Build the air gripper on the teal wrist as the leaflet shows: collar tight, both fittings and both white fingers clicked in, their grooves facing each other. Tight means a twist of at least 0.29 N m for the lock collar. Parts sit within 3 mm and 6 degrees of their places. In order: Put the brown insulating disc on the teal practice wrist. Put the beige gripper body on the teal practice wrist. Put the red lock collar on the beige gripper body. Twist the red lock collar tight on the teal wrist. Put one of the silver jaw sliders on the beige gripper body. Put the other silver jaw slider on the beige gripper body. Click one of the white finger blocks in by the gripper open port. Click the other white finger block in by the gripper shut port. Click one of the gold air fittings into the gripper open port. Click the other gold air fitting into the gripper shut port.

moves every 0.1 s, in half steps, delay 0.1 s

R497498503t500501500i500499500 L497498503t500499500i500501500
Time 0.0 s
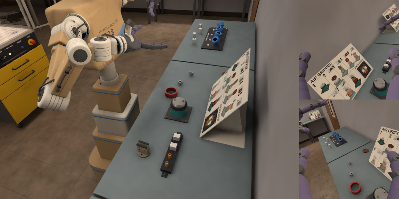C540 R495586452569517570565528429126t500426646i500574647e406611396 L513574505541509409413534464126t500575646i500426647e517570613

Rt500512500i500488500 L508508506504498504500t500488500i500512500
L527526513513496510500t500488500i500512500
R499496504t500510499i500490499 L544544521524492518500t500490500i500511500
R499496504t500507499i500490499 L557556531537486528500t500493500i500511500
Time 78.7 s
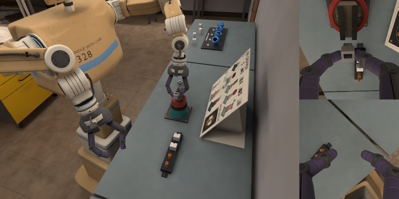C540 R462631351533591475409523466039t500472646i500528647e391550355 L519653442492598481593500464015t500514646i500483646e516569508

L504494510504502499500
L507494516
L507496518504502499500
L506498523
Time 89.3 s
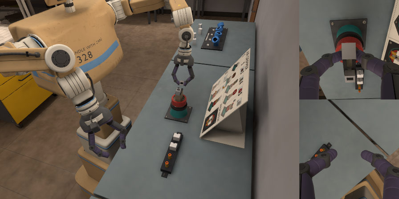C540 R462631351532591475409523466039t500472646i500528647e390550355 L528653463492598483593501462014t500516644i500485644e522569528

L500498506472500511500
L501498507466500514500
L500498508465502516500
L499498507462502515500
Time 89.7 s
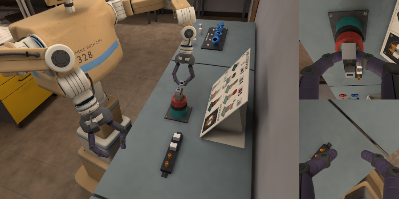C540 R462631352533591475409523466039t500472646i500528647e390550355 L528653463484592463593501462014t500516644i500485644e523575542

L499498504462500515500
L499500504462500518500
L499500501460502517500t500470483i500544469
L499502501462500515500
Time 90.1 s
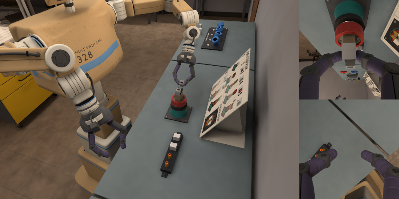C540 R462631352533591475409523466039t500472646i500528647e390550355 L528653463473576441592502461014t500516644i500485644e522585555

L499502501463500514500
L496504501465500516500
L496502501469500514500
L496502501476500510500
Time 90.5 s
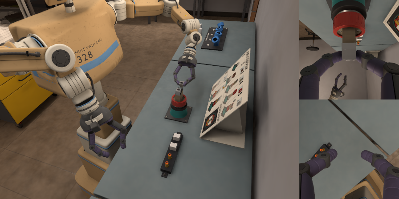C540 R462630352532591475409523466039t500472646i500528647e390550355 L528653463467558425592501460014t500516644i500485644e520591561

L499500501484500504500
hold
hold
hold
